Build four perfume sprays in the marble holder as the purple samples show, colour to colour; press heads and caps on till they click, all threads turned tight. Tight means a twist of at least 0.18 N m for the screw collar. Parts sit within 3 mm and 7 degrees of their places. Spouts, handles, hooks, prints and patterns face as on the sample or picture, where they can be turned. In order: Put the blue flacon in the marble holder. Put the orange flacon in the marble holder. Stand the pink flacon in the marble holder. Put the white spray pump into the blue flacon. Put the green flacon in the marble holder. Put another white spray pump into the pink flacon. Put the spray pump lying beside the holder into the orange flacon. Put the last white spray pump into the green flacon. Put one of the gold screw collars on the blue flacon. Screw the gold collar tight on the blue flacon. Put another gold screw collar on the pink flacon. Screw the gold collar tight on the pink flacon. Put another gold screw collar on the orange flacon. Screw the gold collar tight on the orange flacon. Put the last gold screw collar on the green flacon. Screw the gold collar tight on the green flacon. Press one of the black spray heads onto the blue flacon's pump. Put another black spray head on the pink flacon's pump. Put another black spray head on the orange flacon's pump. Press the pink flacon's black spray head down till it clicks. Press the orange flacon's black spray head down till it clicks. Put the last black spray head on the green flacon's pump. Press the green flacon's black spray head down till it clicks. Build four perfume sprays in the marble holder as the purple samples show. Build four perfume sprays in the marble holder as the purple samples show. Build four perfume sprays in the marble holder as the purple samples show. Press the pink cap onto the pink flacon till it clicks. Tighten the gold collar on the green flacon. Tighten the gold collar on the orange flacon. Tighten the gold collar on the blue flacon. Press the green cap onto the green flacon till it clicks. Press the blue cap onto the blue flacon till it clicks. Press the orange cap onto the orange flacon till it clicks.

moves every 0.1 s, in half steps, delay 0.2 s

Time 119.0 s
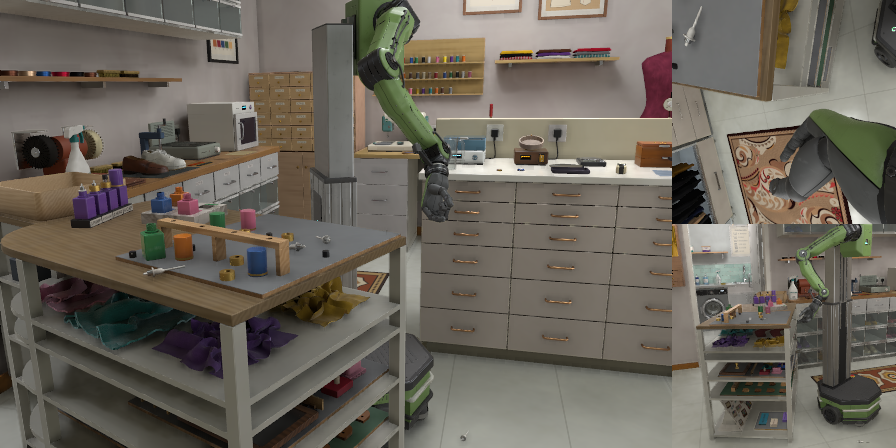C514 R569580611529520407461592508015t515526625i516568625m506543574r490540566e526488651

R517528524511518466500
R519528525513518468500
R521528529514518466500
R523526530514518466500
R523524533516518467500
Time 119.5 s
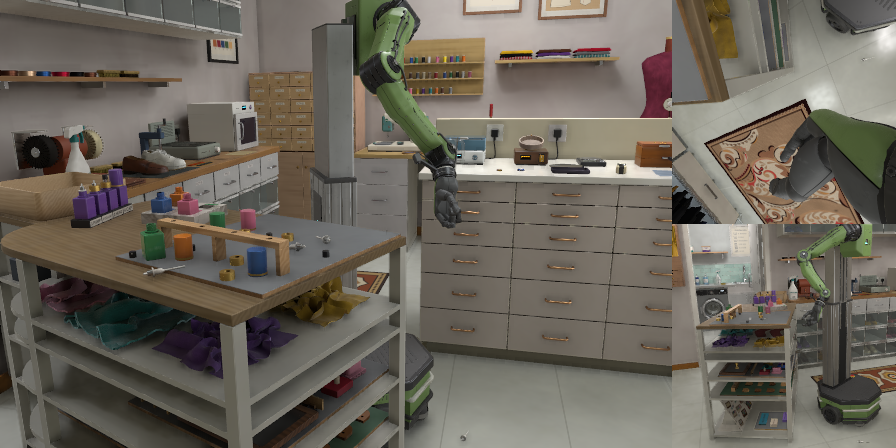C514 R575584615519523405491597522015t515526625i516568625m506543574r490540566e528491652

R525524534515518469500
R525524537517518468500
R526524540519518469500
R525522544519518469500
R522520545519516472500
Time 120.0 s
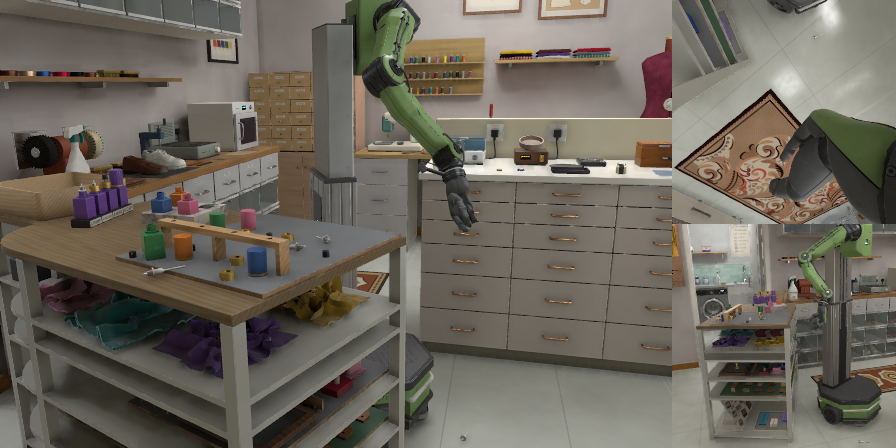C514 R585589620510533406523591535015t515526625i516568625m506543574r490540566e530493652

R510514534513510482500
hold
R484508513
hold
R485508514500500497500
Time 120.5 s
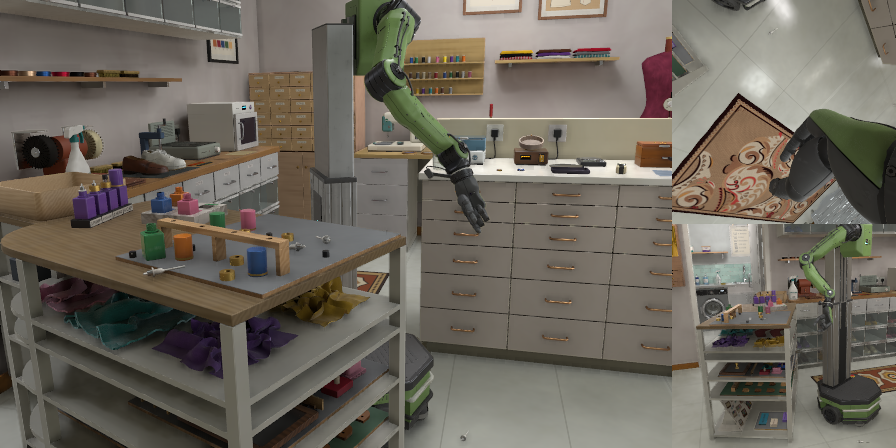C514 R592592626507544410543580542015t515526625i516568625m506543574r490540566e531495654

R499510529508506489500
R515514545518514478500
R524516556522518472500
R524518556524518473500
R522516559526518474500
R519514560526516474500
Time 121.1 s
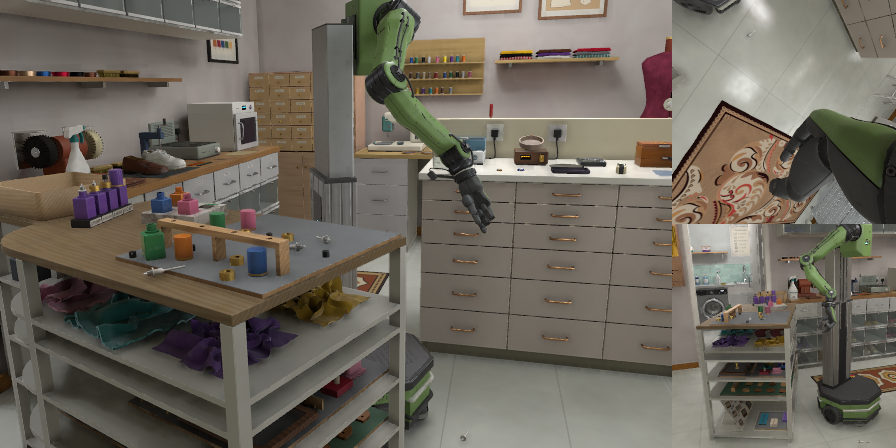C514 R597594631506552415555569546015t515526625i516568625m506543574r490540566e532497655

R518512561527516475500
R515514562527518475500
R513512565529518476500
R509510565529518479500
R507510563529518479500
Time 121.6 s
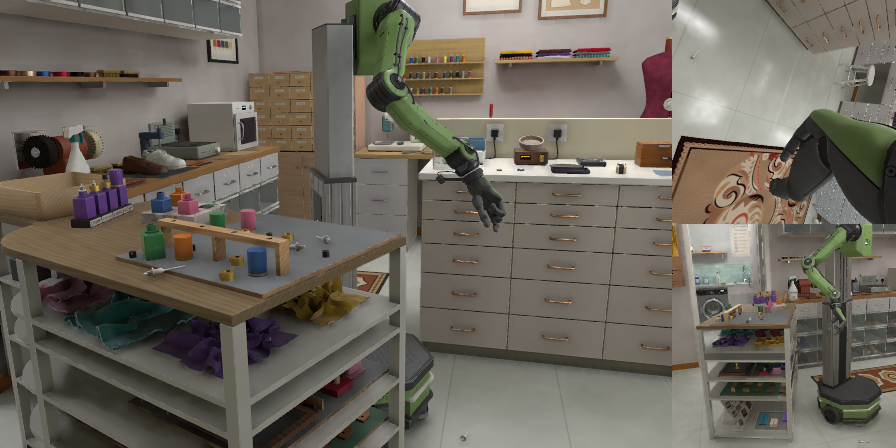C514 R608597644506570429575544549015t515526625i516568625m506543574r490540566e533503659

R504510564530520482500
R501510564530520482500
R500510563530520485500
R496512561530520485500
R494512561532522486500
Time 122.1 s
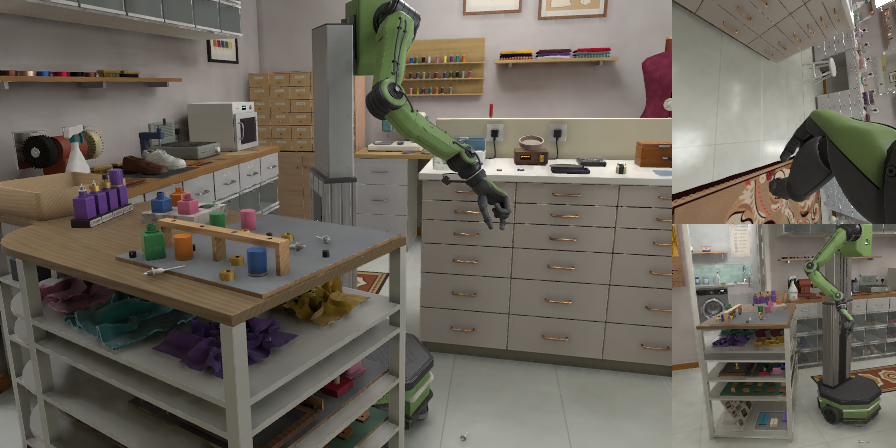C514 R615601659508585449588518544015t515526625i516568625m506543574r490540566e532509664

R489512561531522487500
R488512560531522487500
R482514558531522490500
R480514557531524490500
R478514556532524493500
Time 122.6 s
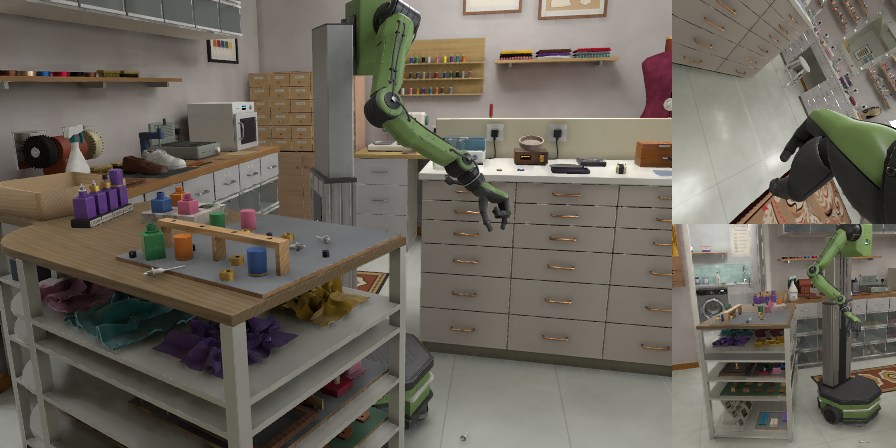C514 R618605673511595472596497528015t515526625i516568625m506543574r490540566e531515671

R477514554532524493500
R472516551531526495500
R469518551529526496500
R467518550531526497500
R466516549531526497500
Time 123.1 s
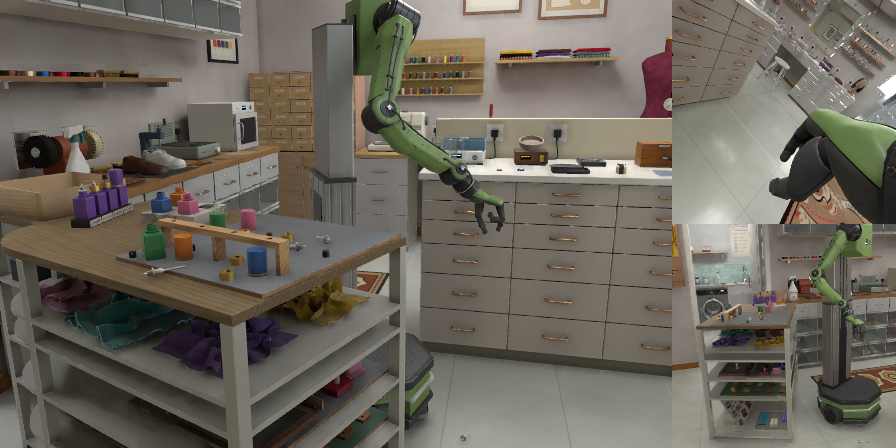C514 R618610685513599498599487505015t515526625i516568625m506543574r490540566e529520678

R462516544530526499500
R460518543530526499500
R460518543529526501500
R459516542529526501500
R461512539526524501500
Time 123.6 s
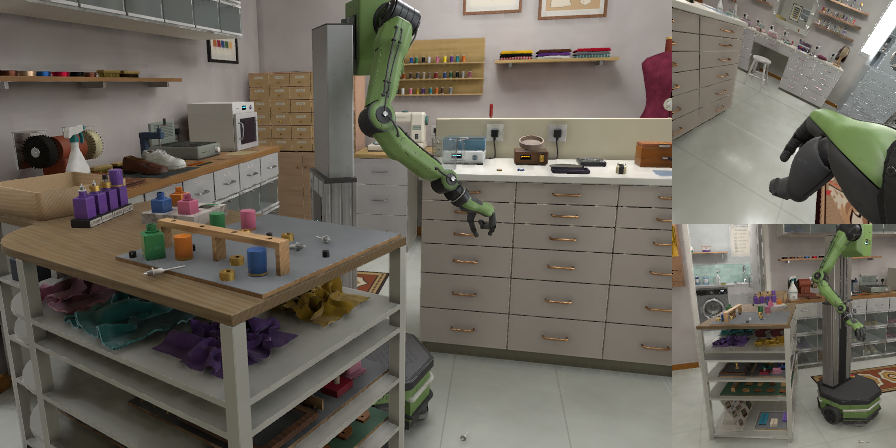C514 R614616695516596523597489480015t515526625i516568625m506543574r490540566e527524685

R460510536523522502500
R465508532519520501500
R468506529516516501500
R471502524512514501500
R472498522509510501500
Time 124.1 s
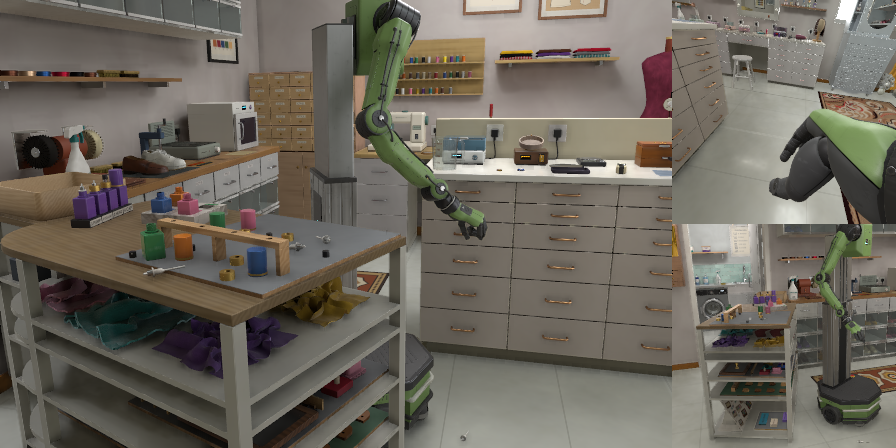C514 R608621702520589541592498460015t515526625i516568625m506543574r490540566e525526691

R477496518
R482494515501504498500
hold
R486492512498502499500
hold
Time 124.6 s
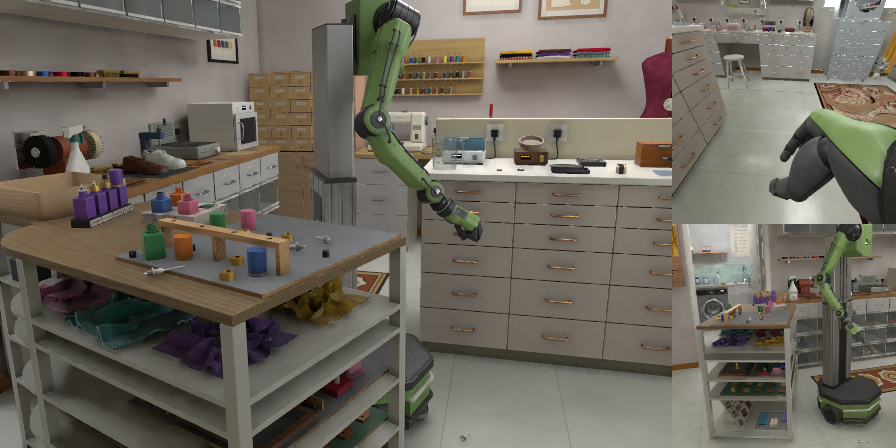C514 R606622705522586547589502454015t515526625i516568625m506543574r490540566e525526693

hold
hold
R484496513
R484502513e496504492
R484508513e495512489
R485516511e494520488
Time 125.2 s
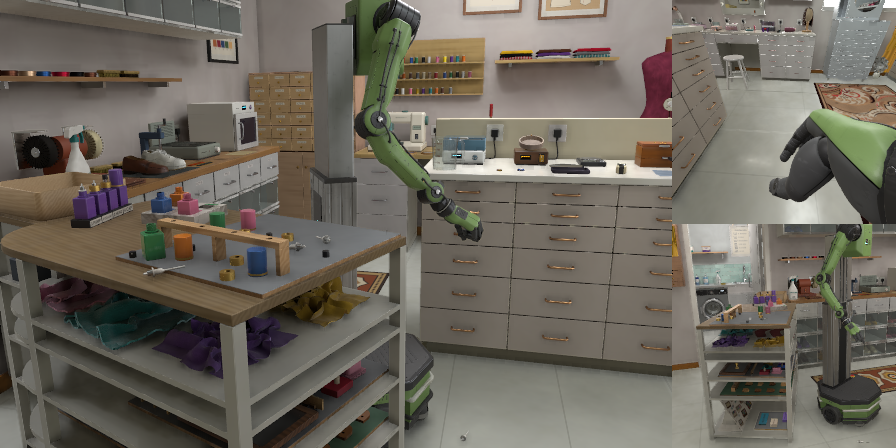C514 R606623704522586547589502454015t515526625i516568625m506543574r490540566e525526693

R485522511e495526489
R485528511e497532491
R486534512e497536493
R486542512e501542496
R485548514e504546498
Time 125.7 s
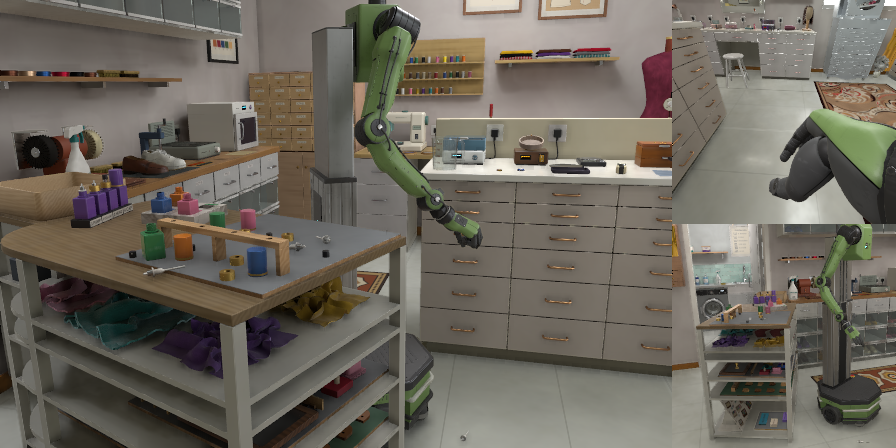C514 R606629704522586547589502454015t515526625i516568625m506543574r490540566e525533693

R485544511e501544496
R486540512e497542493
R486538512e496542492
R485538514e496542492
R485540511e497542493
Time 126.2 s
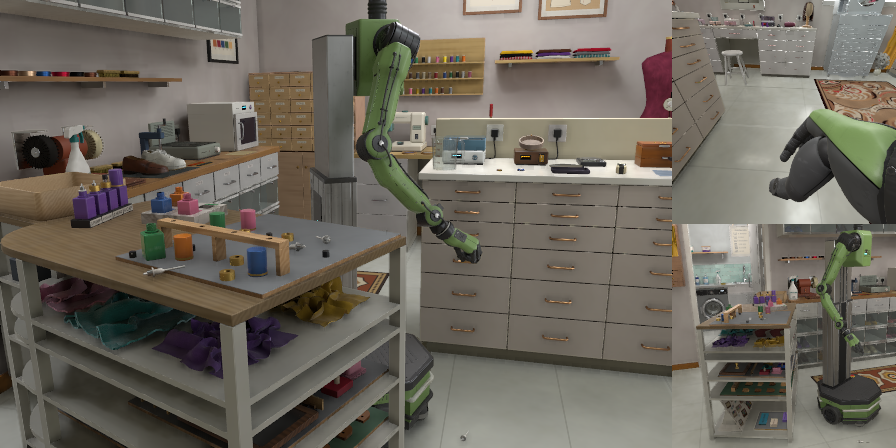C514 R606642704522586546588502453015t515526625i516568625m506543574r490540566e526545694

R485540511e497542493
R486536512e496542492
R486536512e495540494
R485536511e495540494
R486538512e496542495
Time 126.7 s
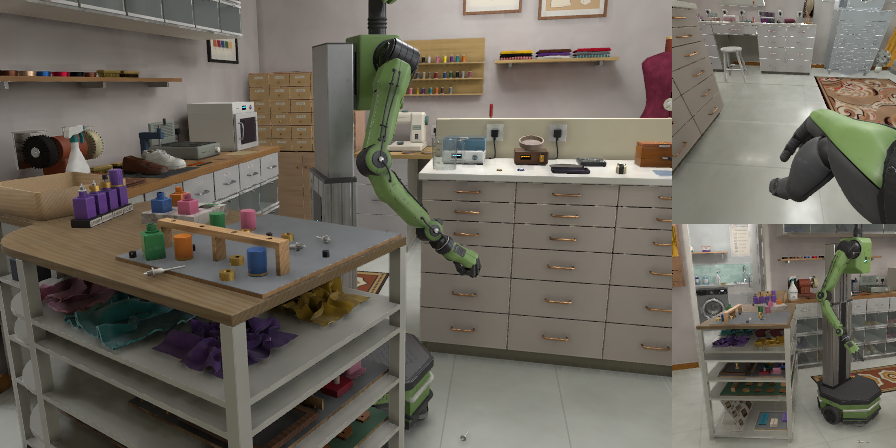C514 R606654705522586546588502453015t515526625i516568625m506543574r490540566e526557694

R486540512e498542496
R486538512e498542496
R486536512e496540495
R486534512e495540494
R486536510e495540494
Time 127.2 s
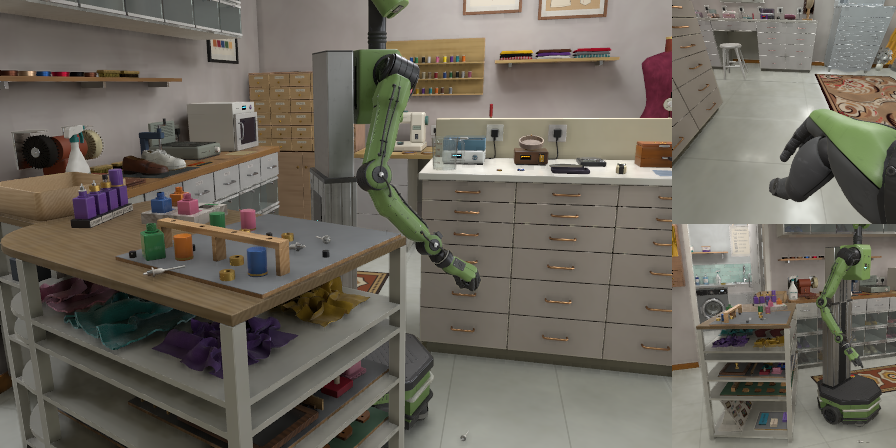C514 R606666705522586546588502453015t515526625i516568625m506543574r490540566e526568694

R488538511e496542495
R486538512e496542495
R486536512e495542494
R485538511e496542495
R488538511e496542495
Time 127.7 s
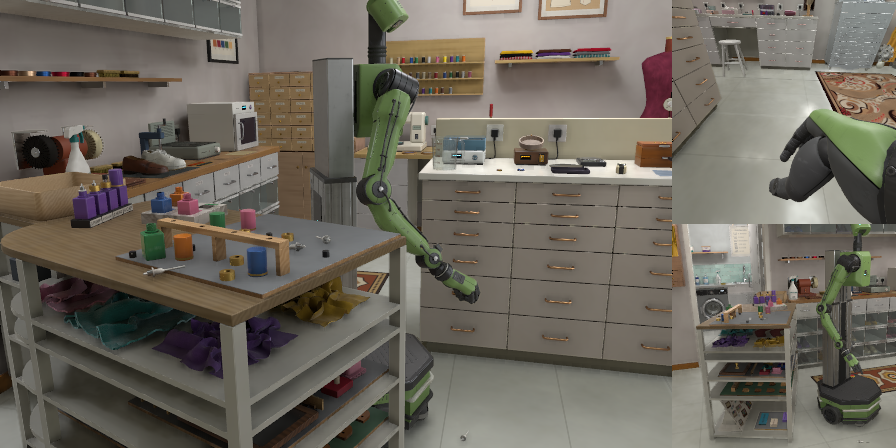C514 R606677705522586546588502453015t515526625i516568625m506543574r490540566e526580693

R489540512e498542496
R488540511e498544496
R488540511e497544498
R488536511e493542495
R488540511e495542497
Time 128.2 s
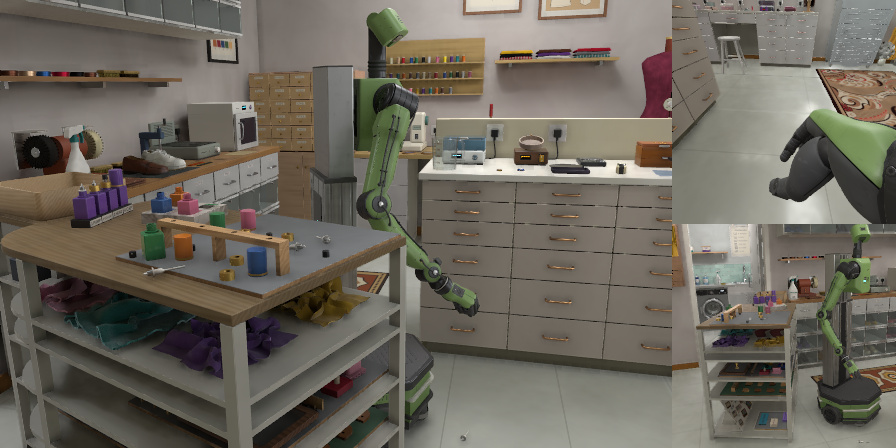C514 R606688705522586546588502453015t515526625i516568625m506543574r490540566e526591693

R486540510e495542497
R488538511e495542497
R488538511e495542497
R488538511e495542497
R488538511e495542497
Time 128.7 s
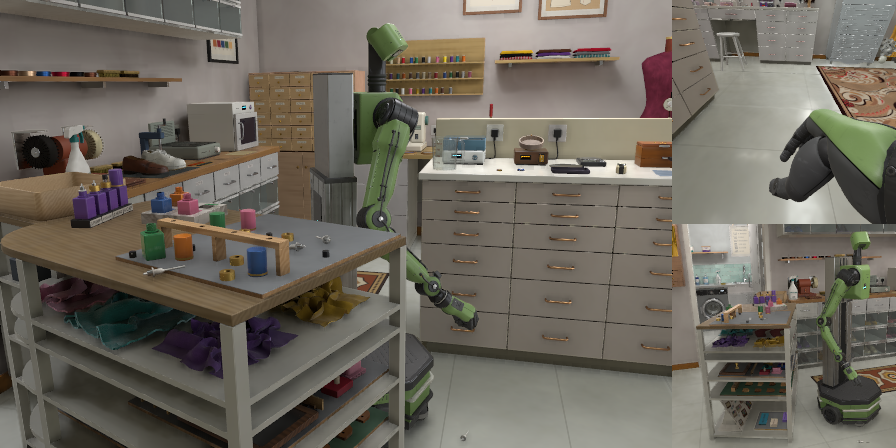C514 R606700705522586546588502453015t515526625i516568625m506543574r490540566e526603693

R488538511e495542497
R488540511e497544498
R488540511e497544498
R488538511e495542497
R488532511e492540494
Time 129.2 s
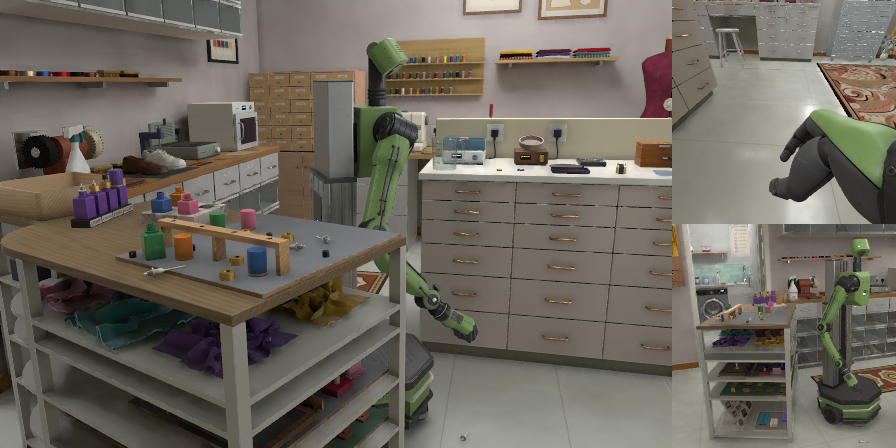C514 R606712705522586546588502453015t515526625i516568625m506543574r490540566e526614693

R489526509e487536491
R489520509e490528493
R488512511e493518495
R488504511e496508499
hold
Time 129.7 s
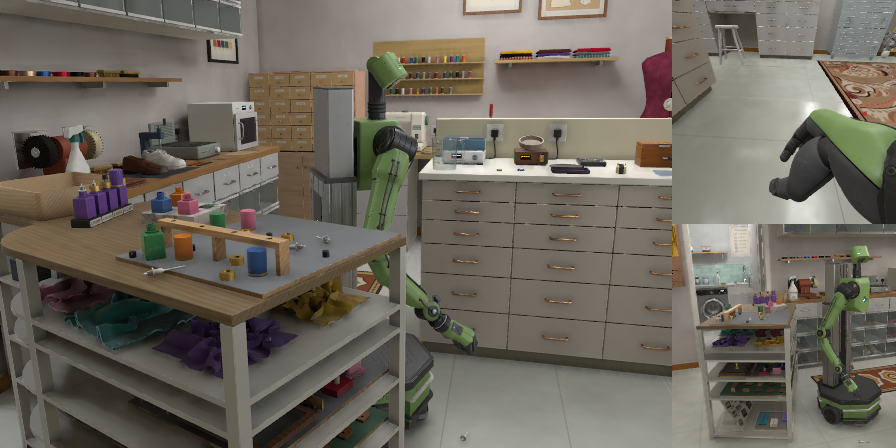C514 R606721705522586546588502453015t515526625i516568625m506543574r490540566e525625692

hold
hold
R488496511
R488500511
R488508511e494512498
R489516509e493522495
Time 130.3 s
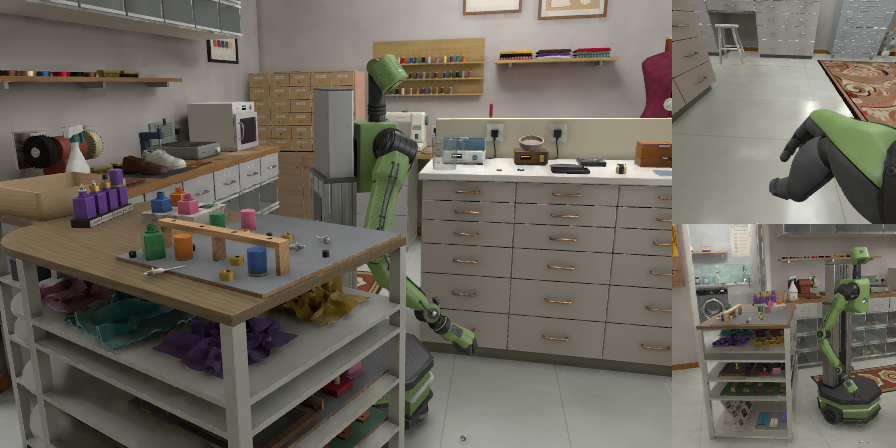C514 R606722705522586546588502453015t515526625i516568625m506543574r490540566e525626692

R487524508e493530495
R487530508e495534497
R488540511e497542500
R489546509e500546503
R489550509e504548505
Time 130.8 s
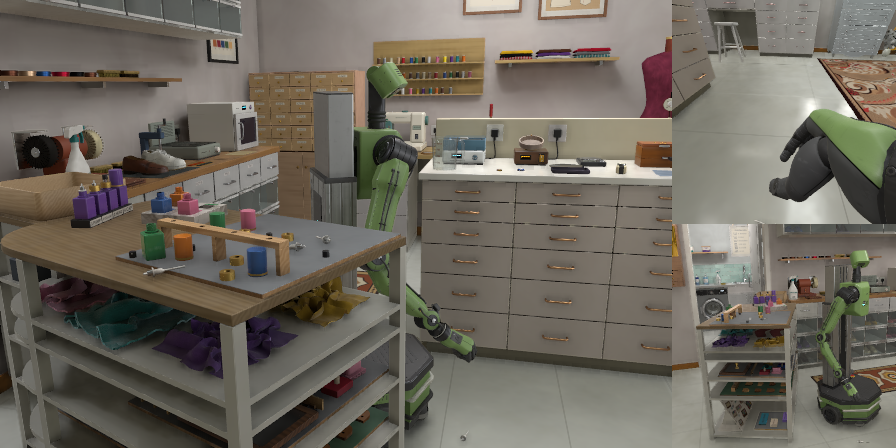C514 R606730705522586546588502453015t515526625i516568625m506543574r490540566e525632692

R489548509e500546503
R490540510e497546500
R489536509e494542498
R489538509e496542499
R489540509e497544500
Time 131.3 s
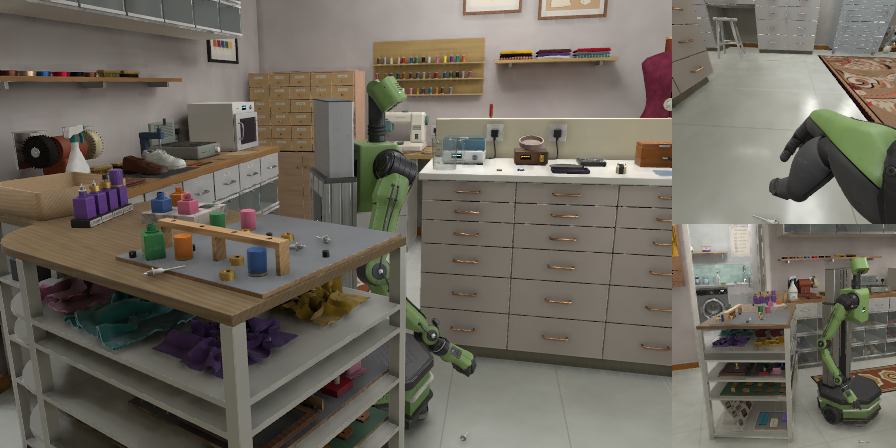C514 R606742705523586546588502453015t515526625i516568625m506543574r490540566e526644693

R489540509e497544500
R489538509e496542499
R489536509e494542498
R490538508e496544499
R490538508e496544499
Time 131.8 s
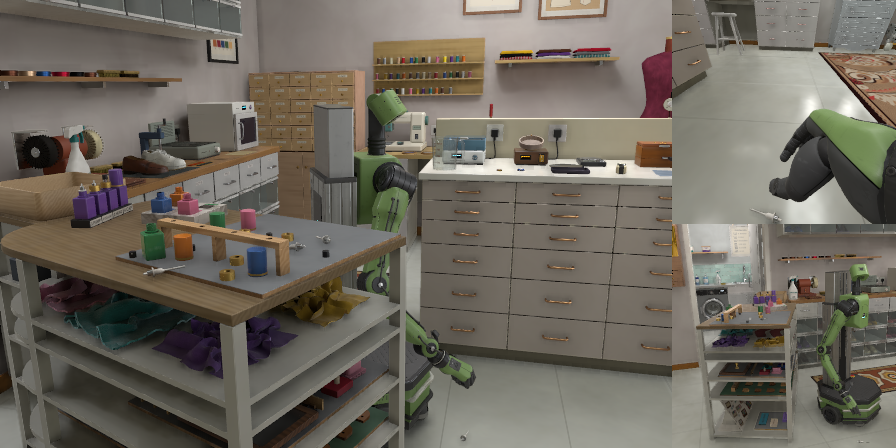C514 R606754705523586546588502453015t515526625i516568625m506543574r490540566e526656693

R491540509e497544500
R489540509e494544501
R489542509e496544502
R489538509e494544501
R490540510e496544502
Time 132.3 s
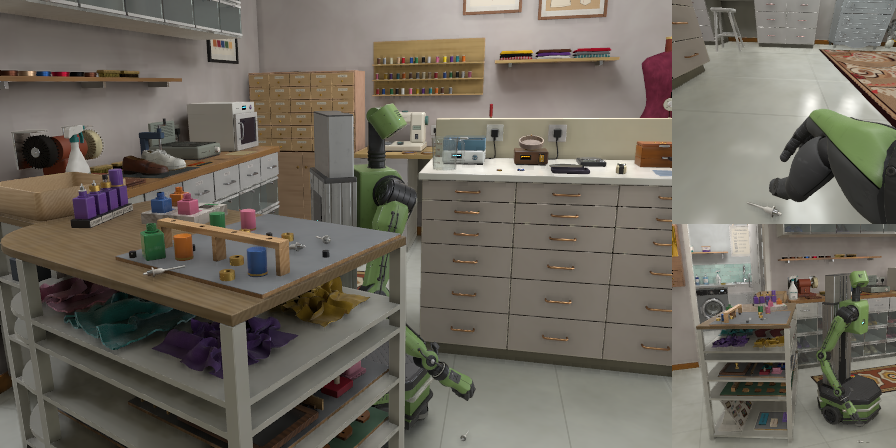C514 R606765705523586546588502453015t515526625i516568625m506543574r490540566e526667693

R490540508e496544502
R491538509e494544501
R490540508e496544502
R489538509e494542501
R490538508e494542501
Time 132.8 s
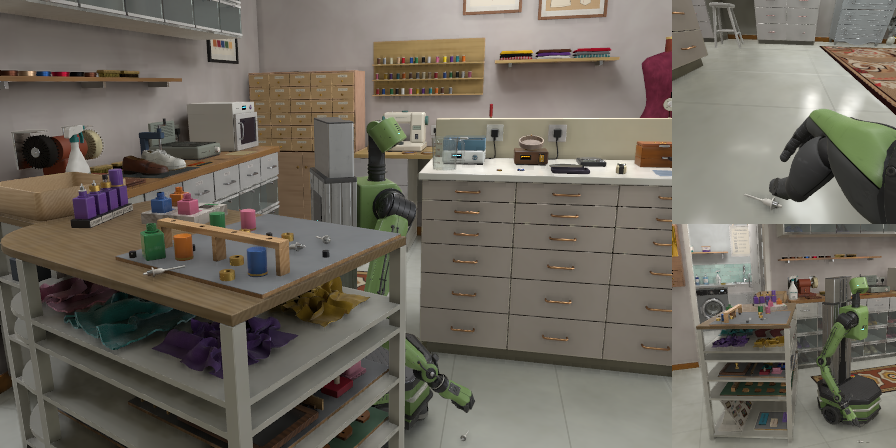C514 R606777705523586546588502453015t515526625i516568625m506543574r490540566e526678693

R491538509e494544501
R490542508e498546503
R490540508e498544503
R490538508e494542501
R491538509e494544501
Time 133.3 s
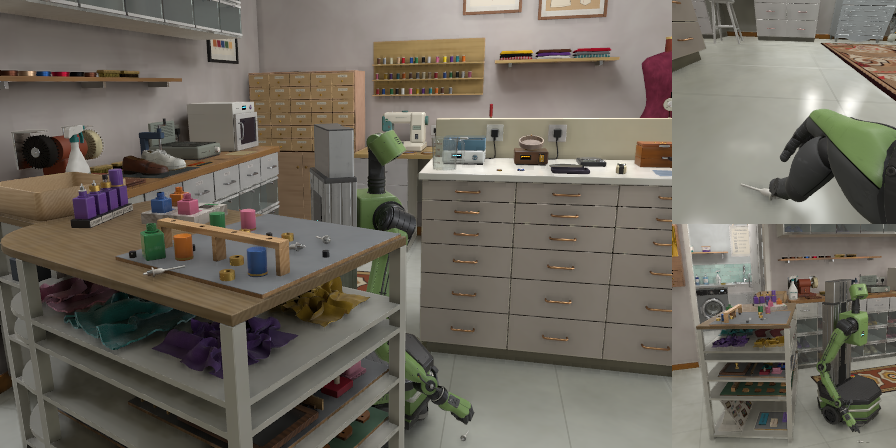C514 R606788705523586546588502453015t515526625i516568625m506543574r490540566e526690692

R491538509e494544501
R491534509e491542499
R490526508e486538495
R490518508e490528498
R490510508e494516501
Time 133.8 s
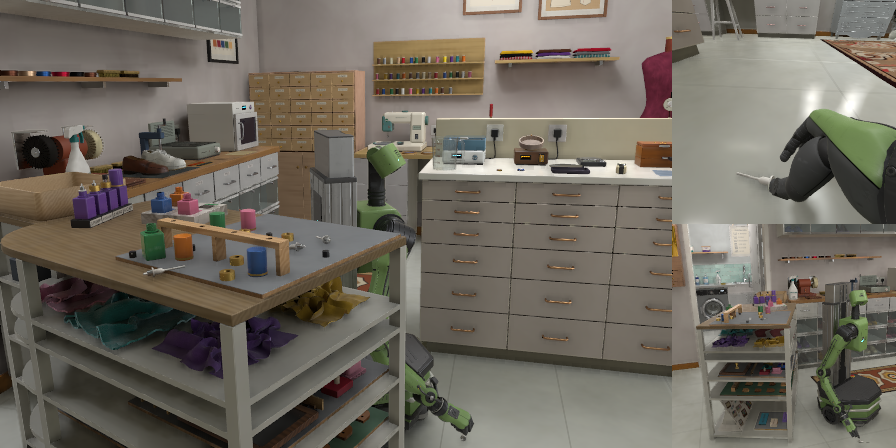C514 R606799705522586546588502453015t515526625i516568625m506543574r490540566e525701692

R490502508
hold
hold
hold
B498500500
B489500504
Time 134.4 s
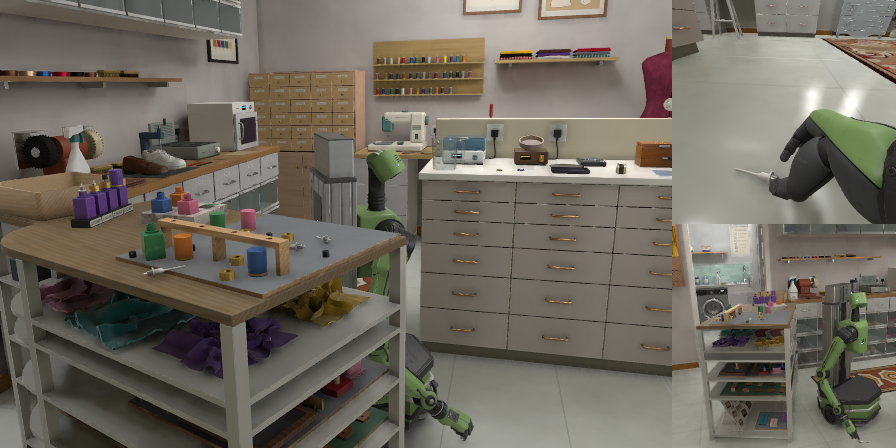C514 R606801705522586546588502453015t515526625i516568625m506543574r490540566e525705691

B475500509
B463500513
B462500513
B473500509
hold
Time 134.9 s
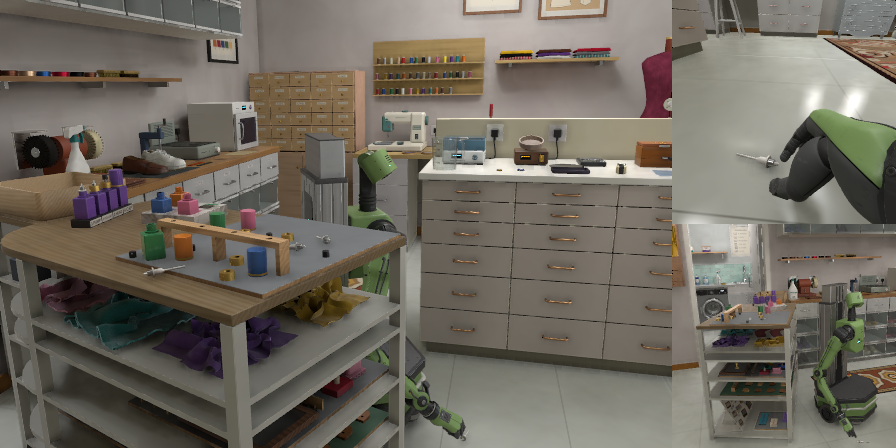C514 R596801704521586547589502455015t515526625i516568625m506543574r490540566e518705689

hold
hold
hold
hold
R503498507498502499500 B500500500
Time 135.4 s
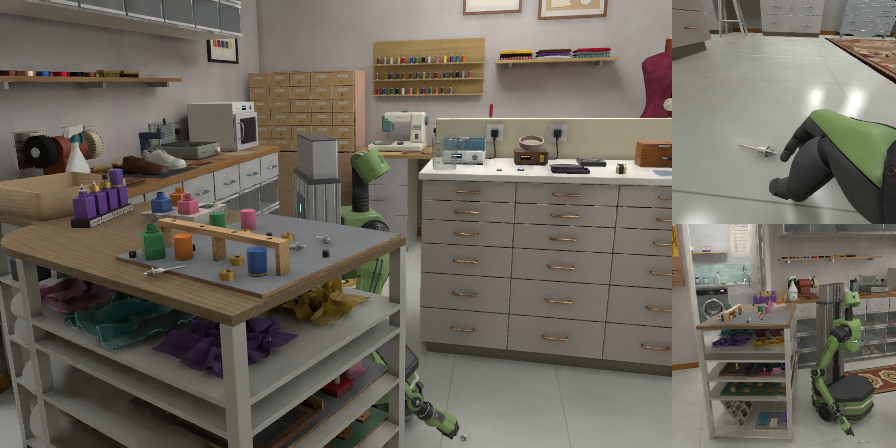C514 R593801704521586547590502456015t515526625i516568625m506543574r490540566e513705688

R517500507498504499500
R530502506498506499500
R533502506
R535504510498506499500
R532508510
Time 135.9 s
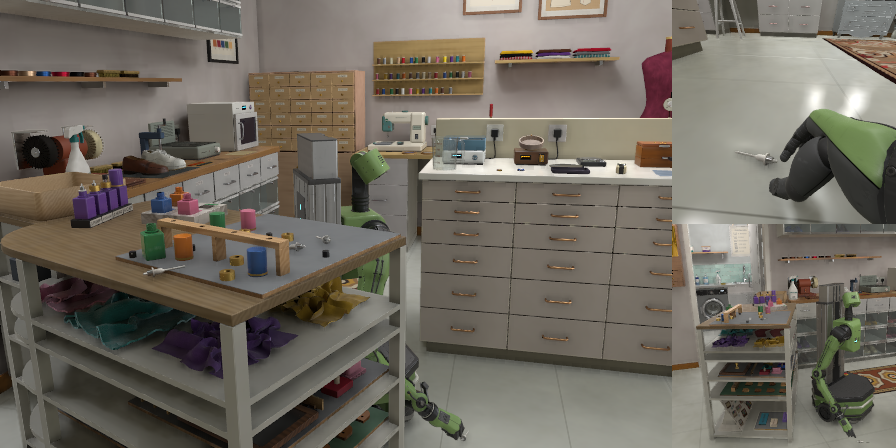C514 R598802704522586546589502455015t515526625i516568625m506543574r490540566e516706689

R523514516498504499500
R512522518
R502524518i499500500
R499522516
R495518514
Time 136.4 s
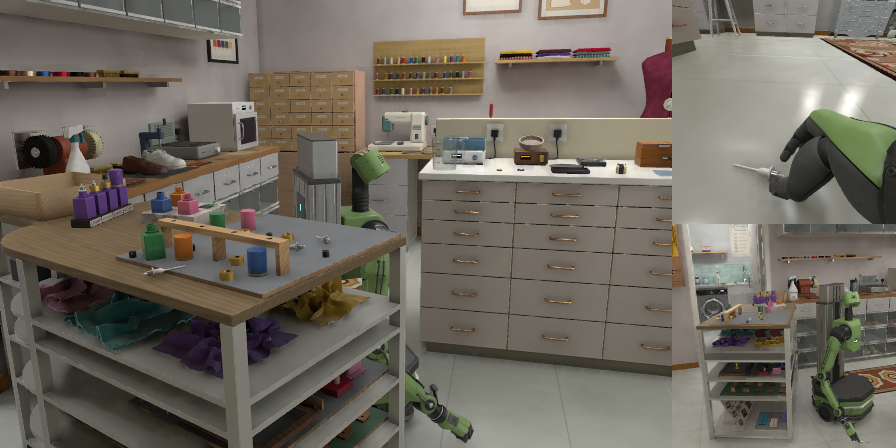C514 R606806706524586545588501452015t515526625i516568625m506543574r490540566e524709693

R494514513
hold
R493500510
hold
hold
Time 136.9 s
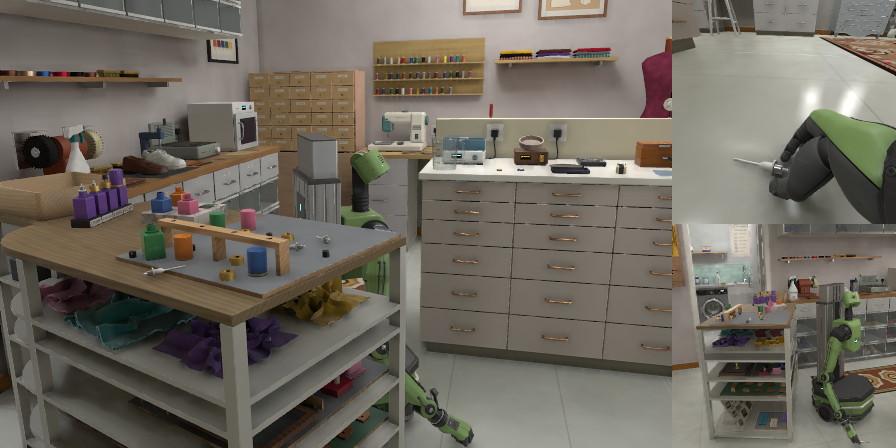C514 R607810707524586545588501452015t515526625i515568625m506543574r490540566e529711697

hold
hold
hold
R491494513
R490492515
R490494515
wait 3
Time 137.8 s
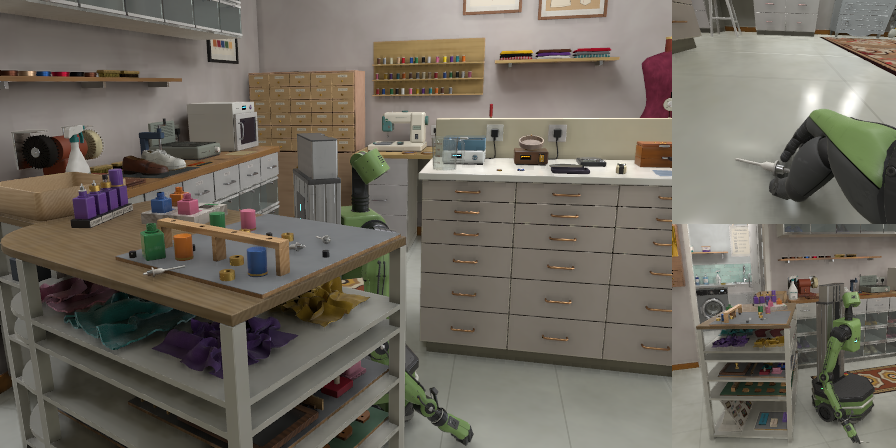C514 R607809707523586545588501452015t515526625i515568625m506543574r490540566e528711697

R494500505
R496504502498502499500
hold
hold
hold
hold
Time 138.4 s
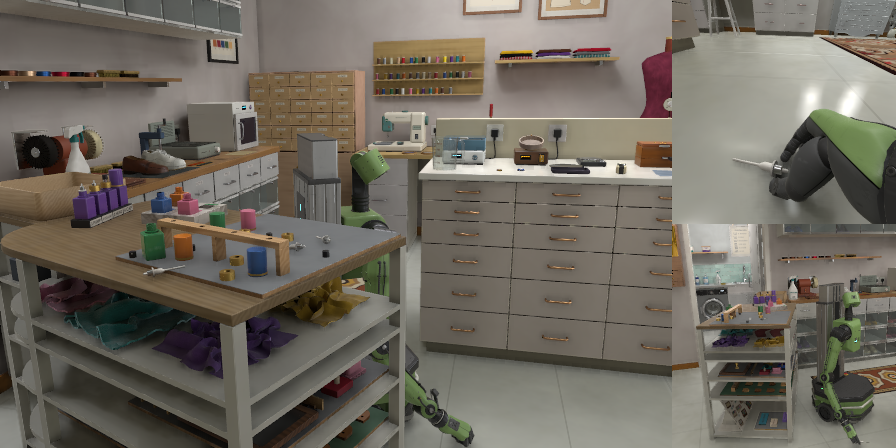C514 R607810706524586545588501452015t515526625i515568625m506543574r490540566e530711697

hold
Rt500507499i500496500
hold
Ri500496500
Rt500503500i501496500
Rt500503500i501496500
Rt500503500i501496500
Rt500503500i500496500
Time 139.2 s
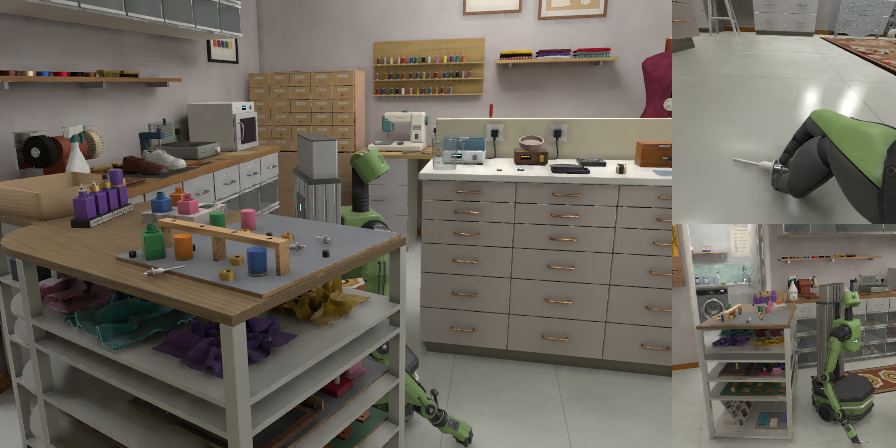C514 R607810706524586545588501452005t515533624i516562625m506543574r490540566e530711697

Rt500503500i500496500
Rt500501499i500498499
Rt500505498i500495498m500500499r500500498
Rt501510497i501491497m500500497r500500497
Rt501511497i502490497r500500497
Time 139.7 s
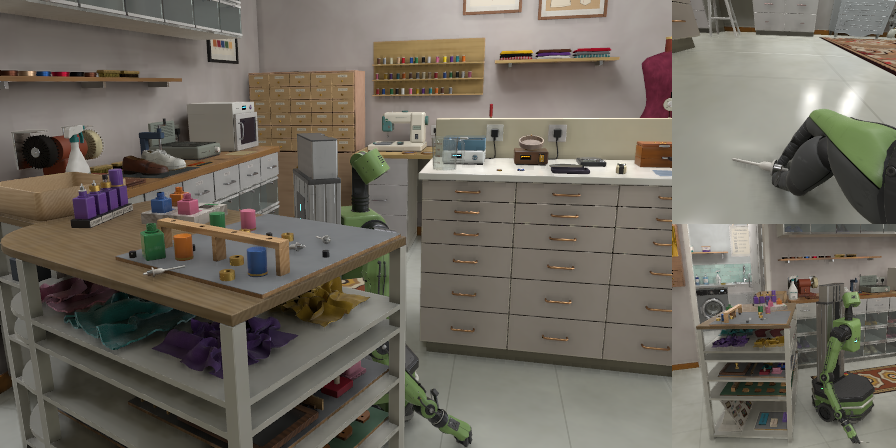C514 R607810706524586545588501452002t515535624i516559625m506543574r490540566e530711697

Rm500500497r500500497
Rm500500497r500500497
Rm500500497r500500497
Rm500500497r500500497
hold
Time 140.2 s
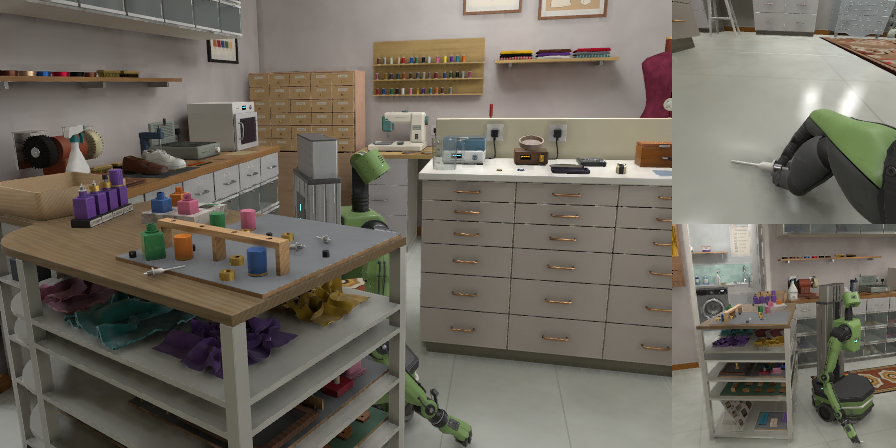C514 R607810706524586545588501452000t515536624i517558625m506544569r490541561e530711697

Rm500500497r500501497
hold
R492496511m500500497r500501498
hold
Rm500501498r500501499
hold
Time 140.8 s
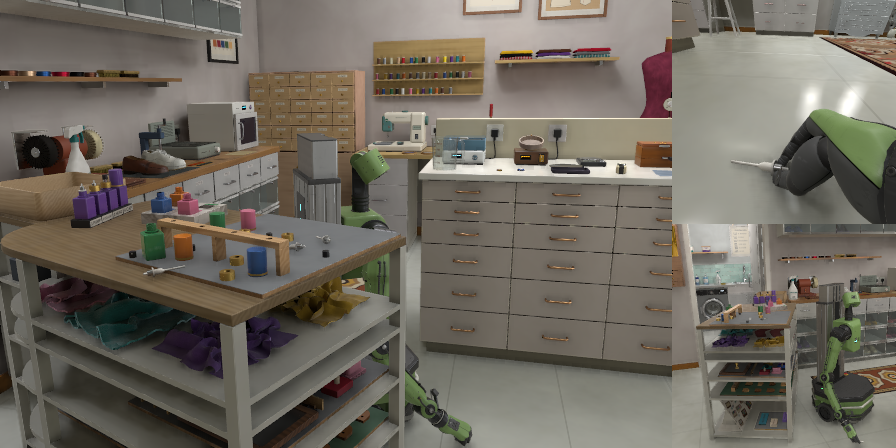C514 R607810706524586545588501452000t515536624i517558625m506544565r490542557e530711697

hold
Rr499499502
hold
Rr500499502
Rr500499502
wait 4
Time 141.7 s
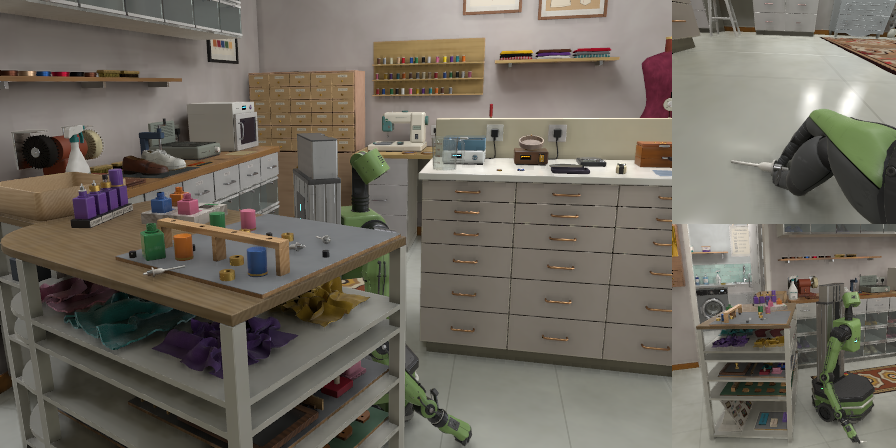C514 R607810707524586545588501452000t515536624i517558625m506545563r489541559e530711697

hold
R493494510
R493488510e497492505
R491478509e498480506
R491466509e500468507
R493458510e498460506
R492448511e492456501
R492440511e485454497
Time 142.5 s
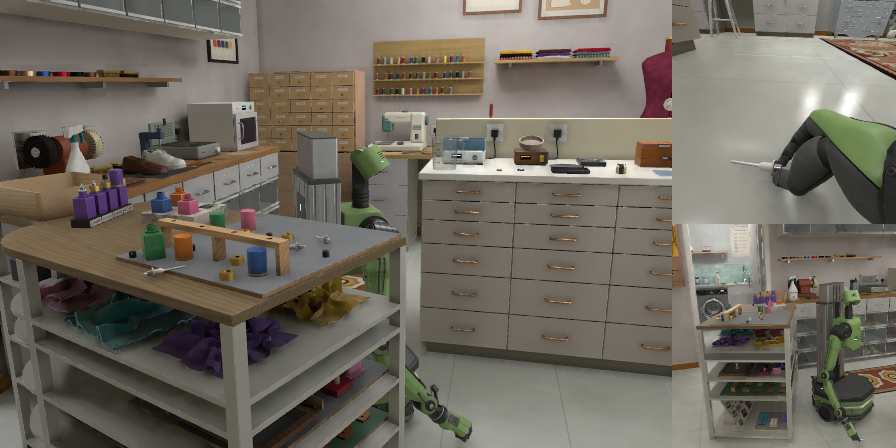C514 R607805706524586545588501452000t515536624i517558625m506545563r489541559e530707697

R491444509e488454499
R493448510e493456503
R490452510e495456504
R490454510e498458506
R490456510e498458506
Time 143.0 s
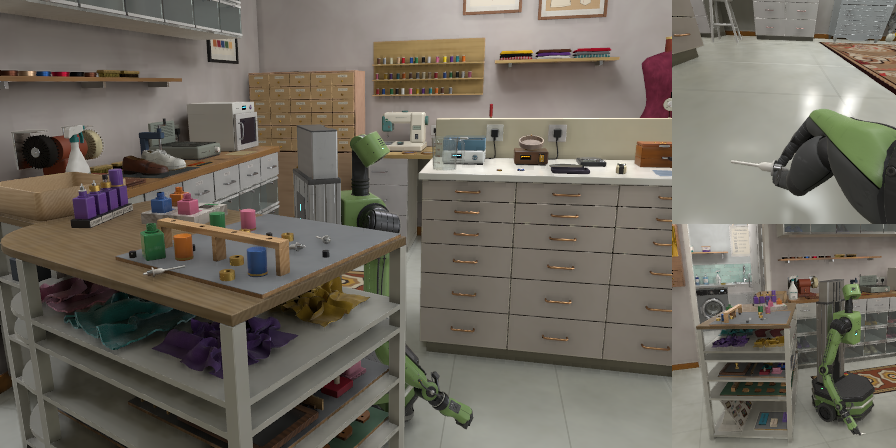C514 R607792706524586545588501452000t515536624i517558625m506545563r489541559e528696696

R492456511e498458506
R492452511e495458504
R489454512e497458505
R489454512e497456505
R490452510e497456505
